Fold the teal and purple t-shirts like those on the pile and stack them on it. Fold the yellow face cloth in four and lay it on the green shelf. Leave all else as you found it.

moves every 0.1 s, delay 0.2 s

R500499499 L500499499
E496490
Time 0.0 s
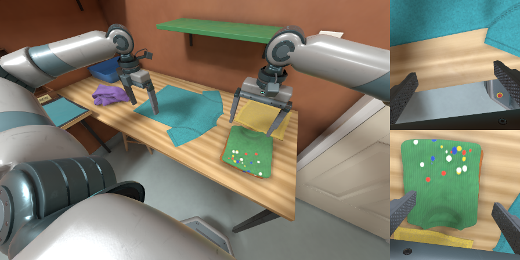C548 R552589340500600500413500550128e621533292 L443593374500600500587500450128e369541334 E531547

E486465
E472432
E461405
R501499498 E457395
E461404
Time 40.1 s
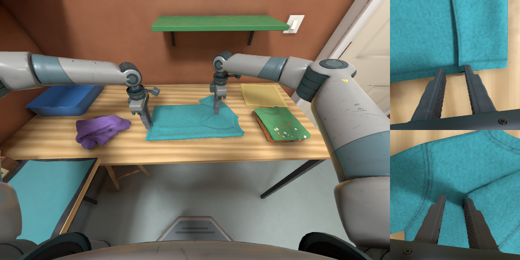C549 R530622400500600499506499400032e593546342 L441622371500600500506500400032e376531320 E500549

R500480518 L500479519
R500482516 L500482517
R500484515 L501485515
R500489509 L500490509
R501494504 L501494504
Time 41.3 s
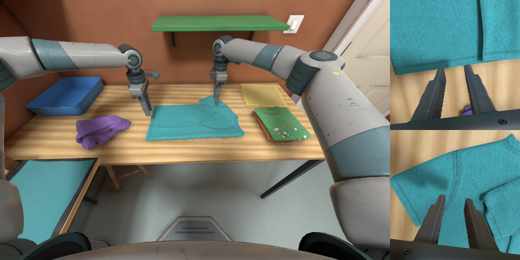C549 R530612411500600500506500400032e583541344 L441612382500600500506500400032e381527323 E500549

B505500500
B506500500
B507500500
B507500500
B508500500
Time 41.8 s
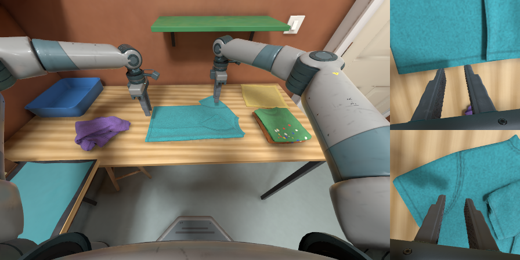C549 R530612411500600500506500400032e583541344 L440612382500600500506500400032e381527323 E500549

B509500500
B510500500
B510500500
B510500500
B511500500
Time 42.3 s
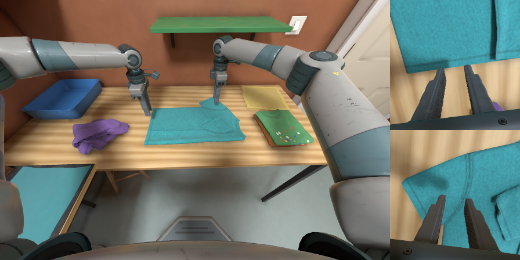C549 R530612411500600500506500400032e583541343 L441612382500600500506500400032e381527322 E500549

B511500500
B510500500
B510500500
B510500500
B509500501
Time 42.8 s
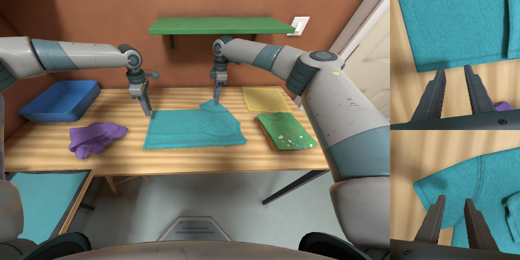C549 R530612411500600500506500400032e583541343 L441612382500600500506500400032e381527322 E500549

B508500500
B508500500
B507500500
B506500500
B504500500
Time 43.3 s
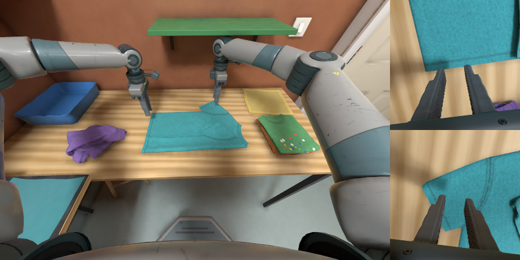C549 R530612411500600500506500400032e583541344 L441612382500600500506500400032e381527323 E500549

B503500500
hold
hold
hold
hold
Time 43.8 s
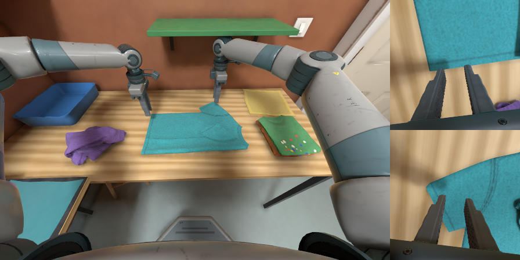C549 R530612411500600500506500400032e583541344 L441612382500600500506500400032e381527323 E500549

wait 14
R500505499 L501505502
R500511500 L501510505
R500516502 L502515508
R501516505 L502516511
R500514511 L503514514500500500500
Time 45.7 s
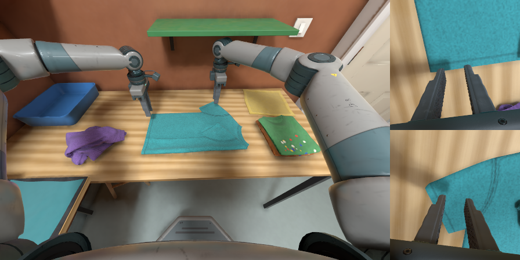C549 R530614411500600500506500400032e583542344 L441614383500600500506500400032e382528324 E500549

R500511517 L503511516
R500510520 L503510515
R500510518 L502510513
R500513512 L501513508
R500514507 L501514504
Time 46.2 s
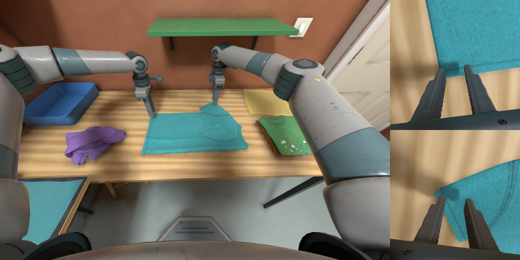C549 R529620418500600499506499400032e577547345 L442620390500600500506500400032e386532327 E500549

R500510503
L500504499
L500500499
hold
hold
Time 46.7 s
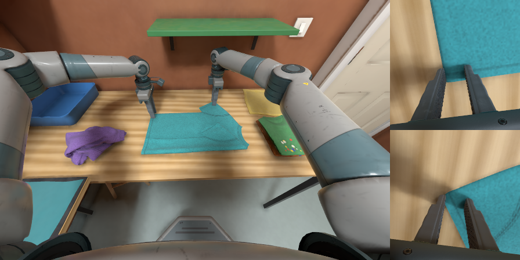C549 R529625421500600500506500400032e571551346 L442625392500600500506500400032e388536329 E500549

hold
hold
R502499498
R502499497
hold
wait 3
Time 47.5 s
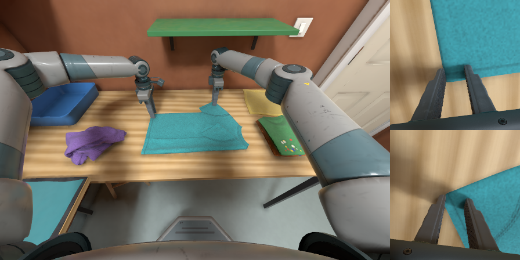C549 R530625420500600500506500400032e572551346 L442625392500600500506500400032e387536329 E500549

R500500498 L501500499
R500502499 L501502499
R500503499 L501503499
R501503499 L500503499
R501503498 L500503499
R501503498 L500503499
R501503498
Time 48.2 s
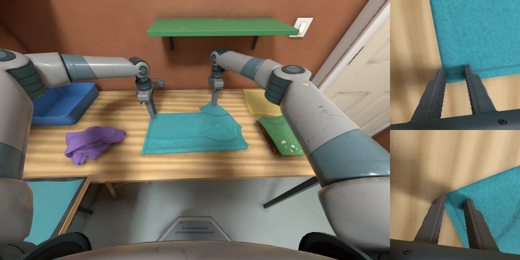C549 R529626421500600500506500400032e571551346 L442626392500600500506500400032e388536329 E500549

hold
hold
R501503498500500500496 L500503499500500500496
L500503498
R501503497500500500495 L500503497500500500490
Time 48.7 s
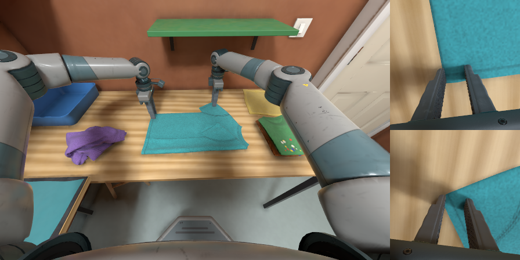C549 R529626421500600500506500400032e572552346 L442626392500600500506500400032e388537330 E500549

R501503496 L501502496500500500490
R501502495500500500496 L501502496500500500490
R501502495 L501502495
R501503495499500500496 L500503496500500500493
L500502495
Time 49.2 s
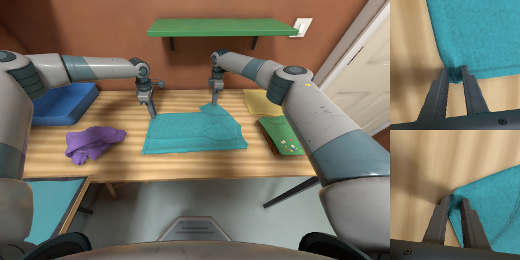C549 R529626420500600501506501400020e573552346 L442626391500600500506500400022e387537329 E500549

R500502495500500500496 L500502496500500500497
R500502495500500500500 L500502495
R501503495500500500494 L500502496500500500494
R501503494499500500494 L500503495500500500494
R501503494 L500503495
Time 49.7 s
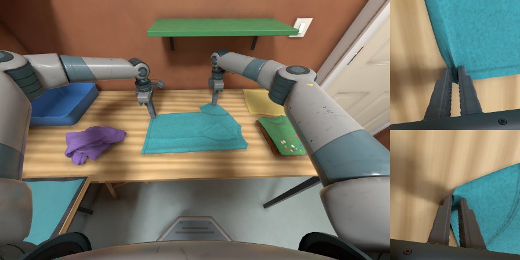C549 R529626419500600500506500400004e575551346 L442626390500600500505500400005e387537329 E500549

L500502495
R501502496500500500500
L500503497
R500503498
R500503498
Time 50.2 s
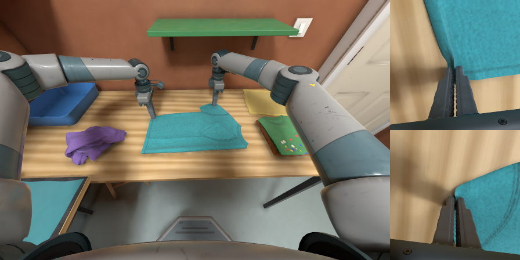C549 R530626418500600500505500400004e576551346 L442626389500600500505500400005e386536328 E500549

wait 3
R501498498503500500500 L500501498501500500500
R501494497507500500500 L500499498502500500500
R501489496511500501500 L500498497504500500490
R501485495512500501500 L501496497505500500500
R501482494513500501500 L501494496505499501500
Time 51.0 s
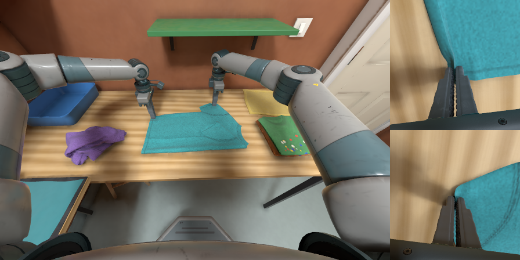C549 R530625417500600505505505400004e582550344 L442626388500600502505502400005e385536327 E500549

R500481493514500501500 L501493496505500501500
R500481491514500501500 L501493496506500500500
R501481489514499501500 L500492496506500500500
R501480487513499501500e524488491 L500491495507500500500
R501479484510500501500e521487491 L500491494507500501500
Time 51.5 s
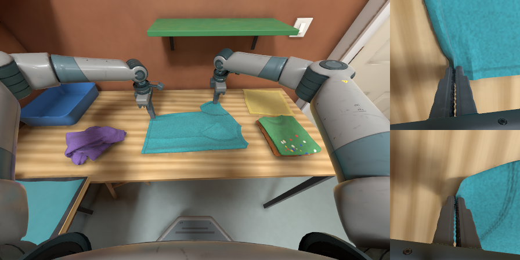C549 R530619415499597524505524403004e594546341 L442624387499600509506509401004e382534325 E500549

R501479480508500501500 L501491493508500501500
R501478476507500500500 L501491491508500500500
R501480473506500500500 L501492490508500500500
R502481471505500500500 L500492489508500500500
R502484469504500500500 L501493488509500500500
